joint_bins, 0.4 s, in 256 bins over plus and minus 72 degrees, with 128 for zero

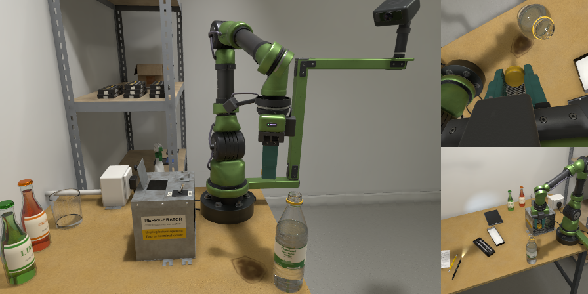R joints -11 -13 2 120 -25 86 -88, 257 61 240, 0 0 -100, 97 -25 0, 30. Camera 815 -86 467, -95 7 -30, 8 100 0

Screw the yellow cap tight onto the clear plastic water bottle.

124 137 127 117 127 131 101 1
